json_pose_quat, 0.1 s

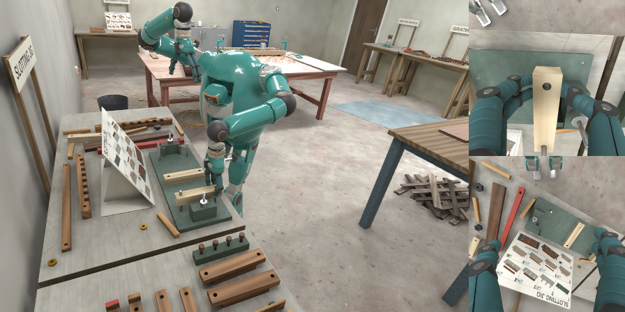R 372 5 400, 0 0 -100, 0 100 0, 126, tips 0 -75 146, 12 74 147, -12 74 147. L 567 337 90, -1 -1 -100, 51 86 -2, 31, tips 0 24 145, 12 -24 146, -12 -23 147. Base. Camera 1232 835 721, -73 -46 -51, -57 82 8
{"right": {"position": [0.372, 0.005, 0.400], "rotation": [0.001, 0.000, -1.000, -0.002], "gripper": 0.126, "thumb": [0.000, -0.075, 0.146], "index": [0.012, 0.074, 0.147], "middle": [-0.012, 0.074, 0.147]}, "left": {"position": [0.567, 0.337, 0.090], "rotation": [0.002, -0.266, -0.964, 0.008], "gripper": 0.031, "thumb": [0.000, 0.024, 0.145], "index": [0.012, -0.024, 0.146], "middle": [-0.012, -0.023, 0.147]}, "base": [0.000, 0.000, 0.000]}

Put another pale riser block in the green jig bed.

{"left": {"position": [0.566, 0.338, 0.070], "gripper": 0.016, "thumb": [0.000, -0.007, 0.129], "index": [0.012, 0.002, 0.136], "middle": [-0.012, 0.004, 0.136]}}
